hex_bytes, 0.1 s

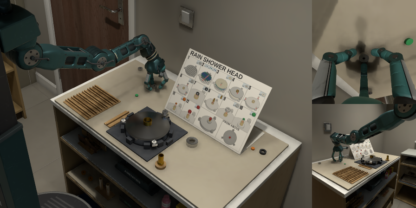R 28 1143 1633, 0 100 0, -98 0 20, 41, tips 0 -29 152, 25 14 153, -25 15 152. Base. Camera 1171, 2 61 79, 100 -3 0

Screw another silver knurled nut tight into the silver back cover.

800800800800800800C818008208007DF7ED8008197F3800800800800
